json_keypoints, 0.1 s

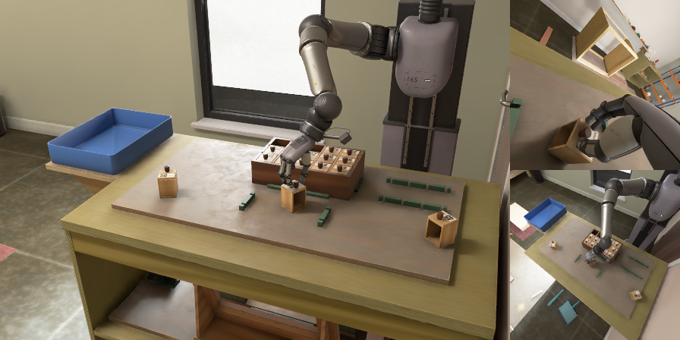R 636 -217 97, 0 0 -100, 77 -64 0, 21, tips 13 23 104, 20 56 105, 5 56 106, -8 34 55. Base. Camera 1714 164 721, -81 -37 -46, -40 92 -3
{"arm": {"points": [635.6, -217.0, 216.9, 619.7, -203.9, 96.9, 651.4, -230.2, 96.9], "thumb": [12.7, 22.6, 104.4], "index": [20.3, 56.4, 105.3], "middle": [5.3, 56.3, 105.7], "ring": [-8.4, 33.9, 55.0]}, "base": [0.0, 0.0, 0.000]}

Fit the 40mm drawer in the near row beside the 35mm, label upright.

{"arm": {"points": [635.2, -215.7, 209.4, 623.4, -206.6, 89.3, 647.2, -226.3, 89.4], "thumb": [12.7, 27.0, 104.4], "index": [20.3, 51.9, 105.3], "middle": [5.3, 50.9, 104.7], "ring": [-7.9, 34.0, 54.4]}}
